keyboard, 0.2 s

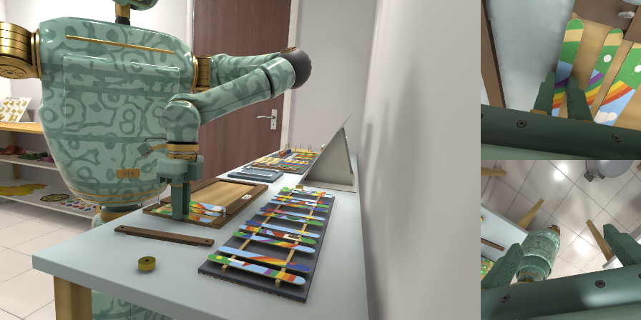R -420 -84 245, 0 100 0, -88 0 -48, 110. L -120 220 599, 0 100 0, 37 1 93, 17. Base. Camera 240, 1 16 99, 100 -5 0

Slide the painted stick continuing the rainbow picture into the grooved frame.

L> z15
